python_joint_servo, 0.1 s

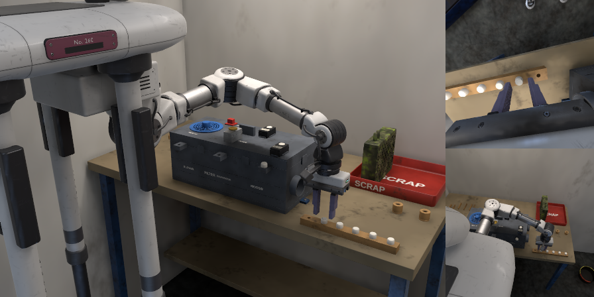R joints -6 96 100 107 -93 -79 -104, 574 -347 39, 0 0 -100, -8 100 0, 34. Torso joints 634. Base. Camera -447 -881 670, 70 61 -37, 65 -76 -2
arm.servo_j([-0.113, 1.680, 1.750, 1.870, -1.630, -1.371, -1.819])
arm.gripper.move(0.034)
torso.move(0.634)
base.move(0.000, 0.000, 0.000)

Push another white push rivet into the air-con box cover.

arm.servo_j([-0.108, 1.656, 1.771, 1.863, -1.599, -1.356, -1.822])
